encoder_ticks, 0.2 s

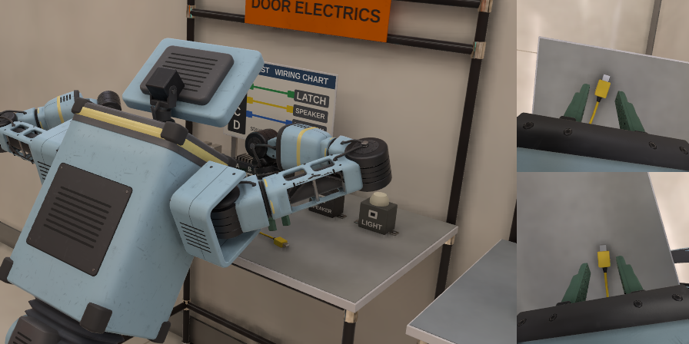R joints 146 44 -97 138 -69 104 8, 329 -226 57, -4 -34 -94, -99 11 1, 42. L joints 136 95 -87 134 -97 113 -59, 332 485 53, 3 35 -94, 100 -8 0, 42. Torso joints 323. Base. Camera -941 -1091 722, 76 56 -33, 61 -79 5
3711,2550,939,3614,1265,3227,2137,42,3596,3126,1055,3576,941,3338,1372,42,323,0,0,2048

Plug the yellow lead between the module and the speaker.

3693,2559,918,3612,1250,3219,2193,42,3576,3149,1043,3586,909,3296,1311,42,323,0,0,2048
